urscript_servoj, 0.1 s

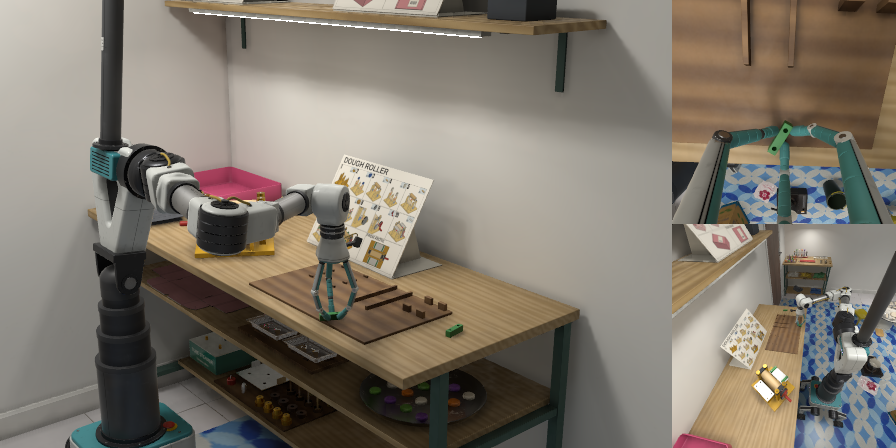R joints 103 106 -103 135 83 -86 148, 337 -494 823, 0 0 -100, -47 -88 0, 19, tips 0 -15 200, 14 9 199, -13 9 199. Torso joints 271. Base. Camera -878 -2045 1663, 59 75 -29, 78 -62 -1
servoj([1.7904, 1.8414, -1.8043, 2.3581, 1.4572, -1.5073, 2.5883])
rq_move(227)
set_thumb([0.000, -0.015, 0.200])
set_index([0.014, 0.009, 0.199])
set_middle([-0.013, 0.009, 0.199])
set_torso([0.271])
set_base([0.000, 0.000, 0.0000])

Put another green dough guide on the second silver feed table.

rq_move(249)
set_thumb([0.000, -0.008, 0.198])
set_index([0.013, 0.006, 0.199])
set_middle([-0.013, 0.006, 0.199])
set_base([0.000, 0.000, -0.0001])
